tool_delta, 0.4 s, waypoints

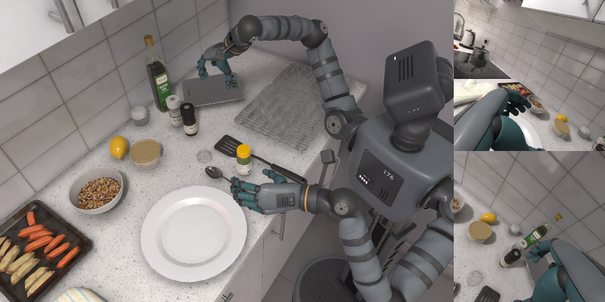R -70 620 853, -3 100 5, -82 -5 57, 73, tips 15 3 124, 24 90 126, 6 91 125, -10 40 66, -21 39 60. L 18 665 516, -48 41 78, 88 18 45, 72, tips 15 -3 125, 21 -91 126, 4 -90 125, -12 -91 122, -27 -92 108. Camera 947, -5 74 67, 100 6 0

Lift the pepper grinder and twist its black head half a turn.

R492573562498498551501t500500500i500500500m500501500r500500500l500500500 L451485582501470514501t500501500i500500499m500500500r500500500l500500500
